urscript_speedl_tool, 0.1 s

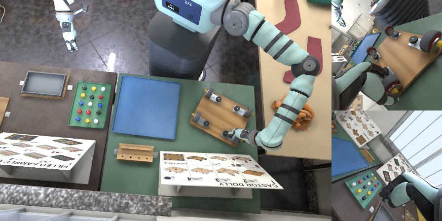R -333 853 564, 0 99 -17, 6 -17 -98, 0, tips 9 36 102, 19 38 104, 2 42 106. L 396 1012 219, 14 99 -8, 86 -16 -48, 49, tips 12 -9 104, 17 -70 105, 4 -71 105. Base. Camera 1065, 6 94 32, 100 -6 0

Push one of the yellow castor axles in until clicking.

speedl(in_tool([0.000, 0.000, 0.000, 0.00, 0.00, 0.00]), a=5) # right
rq_move(255) # right
set_thumb([0.000, 0.000, 0.000]) # right
set_index([0.000, 0.000, 0.000]) # right
set_middle([0.000, 0.000, 0.000]) # right
speedl(in_tool([0.003, 0.005, 0.012, 0.00, 0.00, 0.00]), a=5) # left
rq_move(97) # left
set_thumb([0.000, 0.000, 0.000]) # left
set_index([0.000, 0.000, 0.000]) # left
set_middle([0.000, 0.000, 0.000]) # left
set_base([0.000, 0.000, 0.00])
